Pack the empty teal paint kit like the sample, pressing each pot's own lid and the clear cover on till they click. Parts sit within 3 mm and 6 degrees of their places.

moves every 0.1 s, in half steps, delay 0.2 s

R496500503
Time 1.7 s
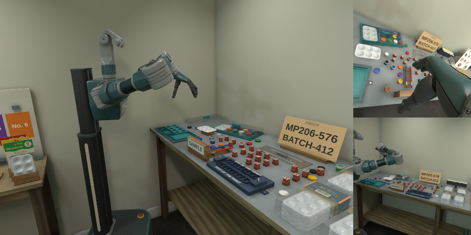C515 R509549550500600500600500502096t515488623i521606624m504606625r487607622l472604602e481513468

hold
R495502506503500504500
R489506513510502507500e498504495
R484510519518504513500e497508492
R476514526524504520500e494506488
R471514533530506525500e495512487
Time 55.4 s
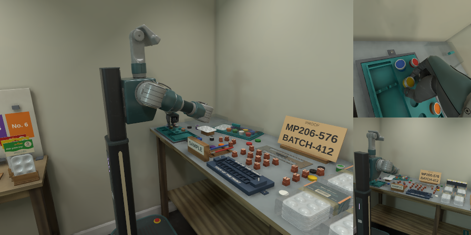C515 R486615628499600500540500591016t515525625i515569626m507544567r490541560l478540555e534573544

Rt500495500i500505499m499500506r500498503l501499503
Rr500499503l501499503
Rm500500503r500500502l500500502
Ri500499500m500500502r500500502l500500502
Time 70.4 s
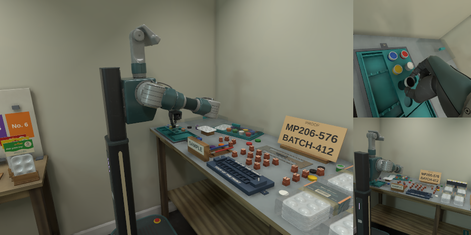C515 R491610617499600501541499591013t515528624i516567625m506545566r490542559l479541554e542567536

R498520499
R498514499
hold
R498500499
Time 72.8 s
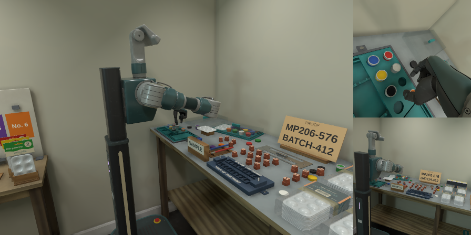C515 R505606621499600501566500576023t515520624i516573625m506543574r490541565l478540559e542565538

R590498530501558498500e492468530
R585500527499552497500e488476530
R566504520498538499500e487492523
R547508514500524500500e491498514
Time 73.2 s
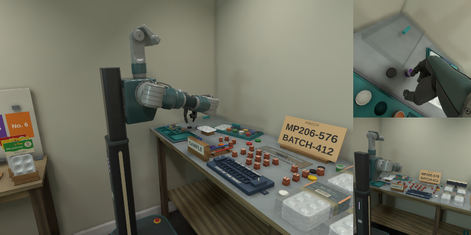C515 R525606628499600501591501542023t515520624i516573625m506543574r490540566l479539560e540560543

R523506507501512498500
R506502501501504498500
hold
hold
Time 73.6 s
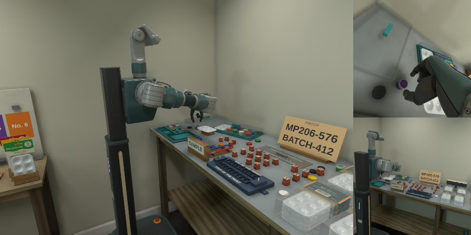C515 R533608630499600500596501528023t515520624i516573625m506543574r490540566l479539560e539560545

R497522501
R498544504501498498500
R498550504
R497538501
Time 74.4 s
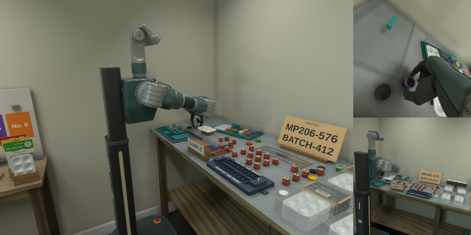C515 R533617631499600501596500528023t515520624i516573625m506543574r490540566l479539560e537565544

Rt500505500i500495500
Rt500510500i500489500
Rt500503500i500497500
Rt500505499i500495499m500500497r500500498l500500498
R498500499t500505499r500500497l501500497
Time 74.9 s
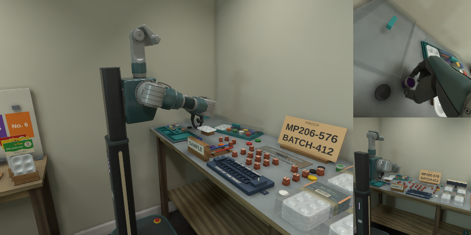C515 R533617631499600501596500528014t515526624i516567626m506543574r490540566l479539560e537565544

Rt500506499i500495499m500500497r500500497
R496488498m500500497r500500497l501500497
R496464498m500500497r500500497
R483444490500490500500i501495499m500500497l500501498e517472493
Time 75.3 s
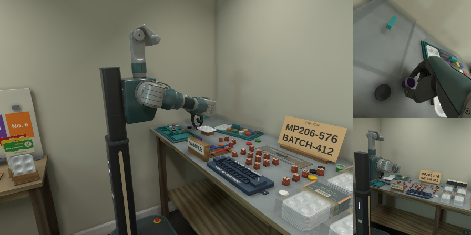C515 R533616631499600501596500528013t515527624i515567625m506544570r490540562l479539556e537565544

R459438474500470500500m500500497r500501498e530466474
R436450458500452500500
R418470450500444500500
R411490446500440500500
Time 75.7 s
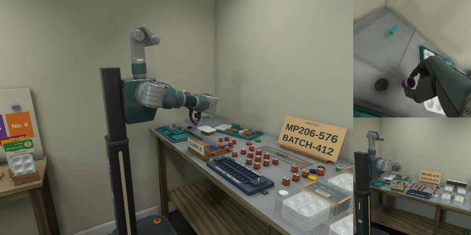C515 R526605626500600501589500545013t515527624i516566625m507544567r490541560l479540554e542559540

R408500443500440500500e522502455
R410502443500440500500e520498459
R412502447500442500500e517496464
R424506455497452501500
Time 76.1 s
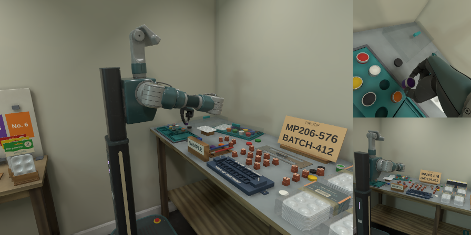C515 R508604614500600502563499578013t515527624i516566625m507544566r490541559l479540554e547559531

R443510466497466501500
R465510481499482502500
R484504492
R495500497500498500500
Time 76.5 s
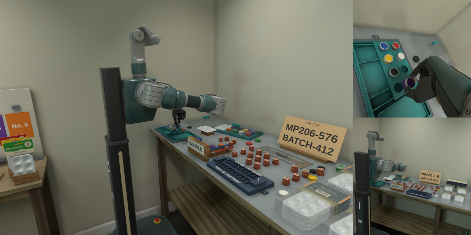C515 R496605607499600501540499591013t515527624i516566625m507544566r490541559l479540554e549560527

R497500501
hold
R497512501
R498530499498502499500
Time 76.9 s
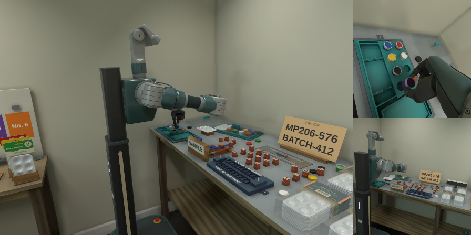C515 R496605607499600501540499592013t515527624i516566625m507544566r490541559l479540554e549560527

R500540500
R500536500
R498530499
R498524499
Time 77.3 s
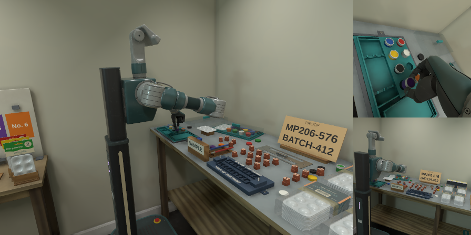C515 R496612606500600500540500591013t515527624i516566625m507544566r490541559l479540554e548564527

R498518499
hold
hold
R497500501
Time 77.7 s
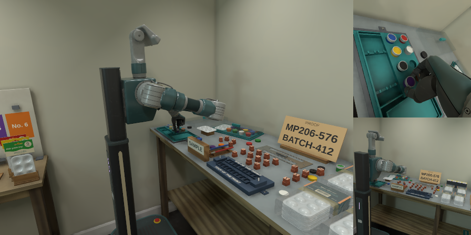C515 R496616606500600500540500591012t515528624i516567625m507544566r490541559l479540554e547566526

hold
hold
Rt501503499i500496499
Rt500501500i500499500
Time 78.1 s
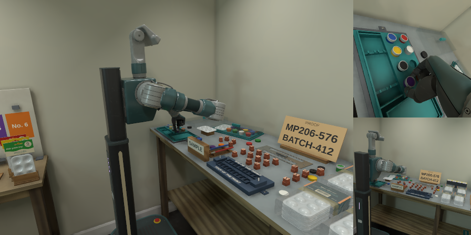C515 R496616606500600500540500591012t515528624i516567625m507544566r490541559l479540554e547566526

Rt500499500i500501500
Rt500499500i500502500
Rt500498500i500502500
Rt500498500i500502500
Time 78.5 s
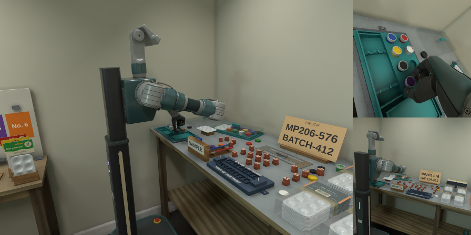C515 R496616606500600500540500591015t515526624i516568625m507544566r490541559l479540554e547566526

Rt500495500i500505500m500500501r500500501l500500501
Rm500500504r500500502l500500502
Rt500496500m500500506
Rm500500505r500500502l500500502
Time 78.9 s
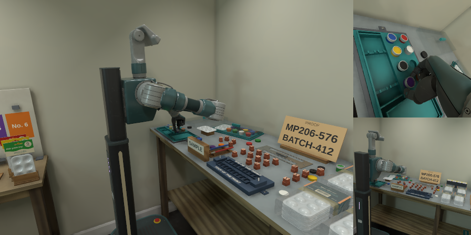C515 R496616606500600500540500591021t515522624i516573625m507543568r490541561l479540555e547566526

R498496499t500497501m500500504r500500502
R501474498r500500502l500500502e507480499
R508452493t499497501r500500502e513466495
R538444476500504500500t500499500r500500502e524462465
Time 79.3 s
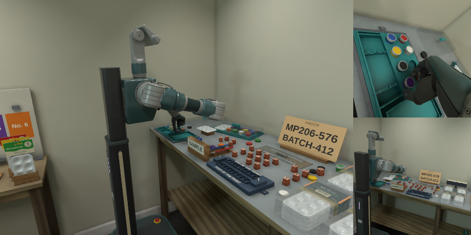C515 R496614606500600500540500591024t515520625i516573625m507543574r490541563l478540557e548565526

R572450457499508502500t500501500l500500501e534462425
R597466440499510502500r500500502e533468394
R605484433500510500500r500499501e527474380
R608496432500512500500l501499501e518478375
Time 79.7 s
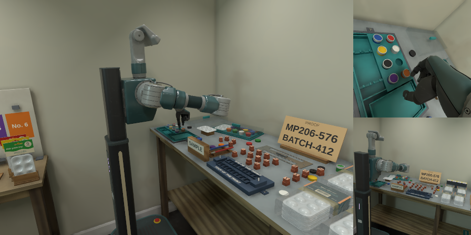C515 R509604599499600500544500590024t515520625i516573625m507543574r490541565l478540559e554557513

R609498435500512500500
R609498435500510500500
R609498435500510500500
R609500435500512500500
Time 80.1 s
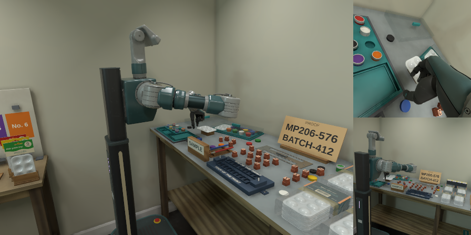C515 R532604585499600501551500586024t515520625i516573625m507543574r490540566l479539560e556553488

R609500435498512499500e481476409
R609498435498512499500
R609496435500512500500
R607500434500510500500
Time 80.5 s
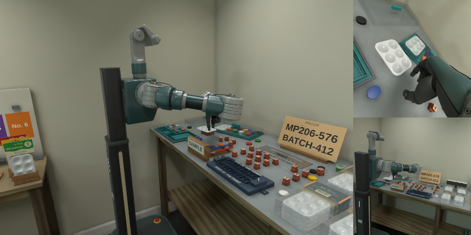C515 R555604572499600500558500581024t515520625i516573625m507543574r490540566l479539560e552549469

R608500432501510498500
R608502432501512498500e480486457
R607504434500512500500
R602510440498510499500
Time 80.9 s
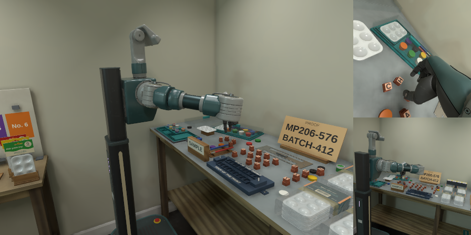C515 R578604558499600501564500577024t515520625i516573625m507543574r490540566l479539560e548547458

R590518446498510499500
R564526460
R538526476
R516518490
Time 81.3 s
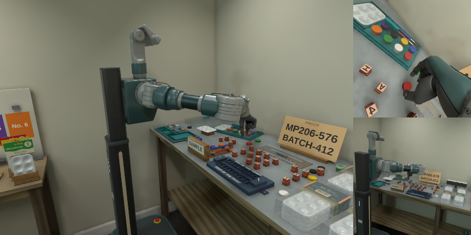C515 R597608547499600500569501572024t515520625i516574625m507543574r490540566l479539560e546547455

hold
hold
hold
hold
hold
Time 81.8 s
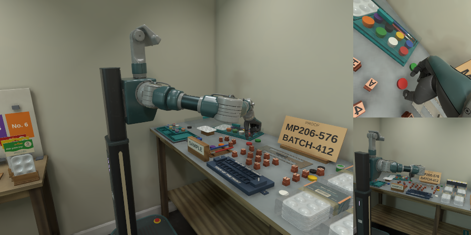C515 R600610546499600500569501572024t515520625i516574625m507543574r490540566l479539560e546548455

R496498503
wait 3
R498512504
R501528507501502498500
R501540507
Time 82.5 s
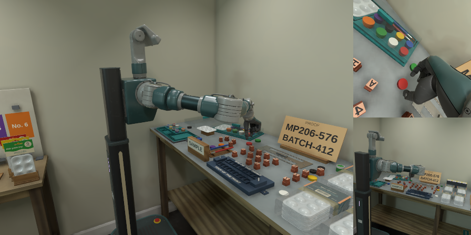C515 R600611546499600500569500572024t515520625i516574625m507543574r490540566l479539560e546548456

R498542504
R498534499
R498524499
R497512501
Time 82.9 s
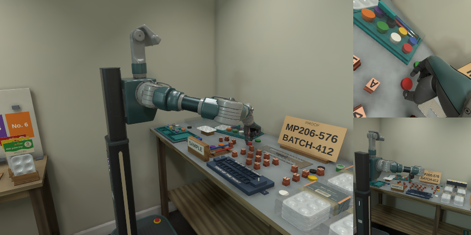C515 R600619547499600501570500572024t515520625i516574625m507543574r490540566l479539560e547552457

hold
hold
Rt500506500i499496500
hold
Rt501507499i500495500
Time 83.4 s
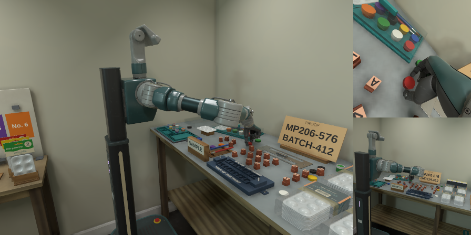C515 R600620547500600501570500572023t515520625i515573625m507543574r490540566l479539560e547553457

Rt500506499i500495500
Ri501497499
Rt501507499i501495499m500500497r500500498l500500498
R496488500r500500497
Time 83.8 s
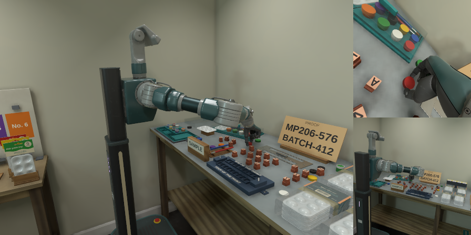C515 R600620547500600501570500572017t515524625i515569626m507543574r490540566l479539560e547553457

R495462502i500495499m500500497r500500497l501500497e502478496
R483436516501498498500t500506499i500494499m500500497r500500497
R460422536501494498500m500500497r500500497l500500498
R434432559500490500500
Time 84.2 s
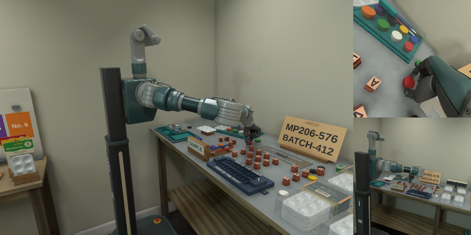C515 R600616548500600501570500572016t515525625i515569625m507543571r490540563l479539557e547549457

R416454577500488500500m500500498r500501498l500501498
R405480588500486500500
R401492590500486500500e522504551
R401498590499486502500m500501499r499501499l500501499e524506565
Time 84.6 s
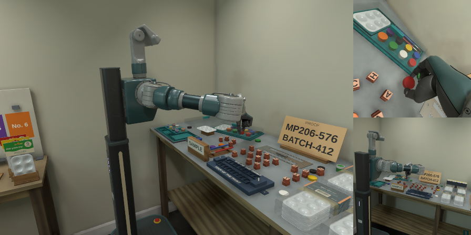C515 R586604560500600501564499576016t515525625i515569625m507544567r491540560l479540554e550548462

R403500591500486500500e524508571
R401502590500486500500e521514577
R401500590500486500500e518514586
R401498590500486500500e516508592
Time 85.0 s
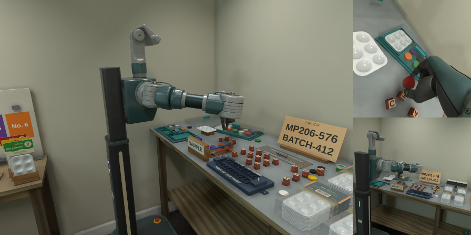C515 R566604578500600501556499583017t515525625i515569625m507544566r490541559l478541553e554549476

R401500590500486500500
R402500588500486500500
R404500589500486500500
R403498591500486500500e491510607
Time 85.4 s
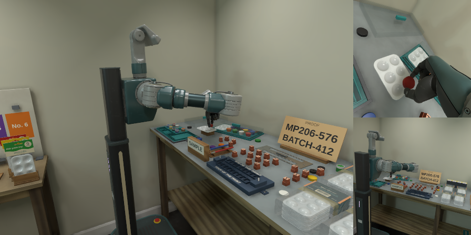C515 R546604596500600501548500588017t515525625i515569625m507544566r490541559l478541553e556552496

R401500590501486498500e485504610
R401500590501486498500
R402500588500486500500
R401498590500486500500
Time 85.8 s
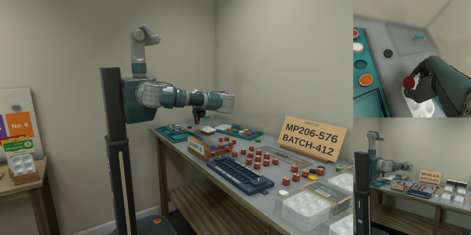C515 R526604614500600501539499592017t515525625i515569625m507544566r490541559l478541553e553553519

R401502590500486500500e452504605
R405504588500486500500e446504598
R410508581503488499500e445504587
R424514566503492499500
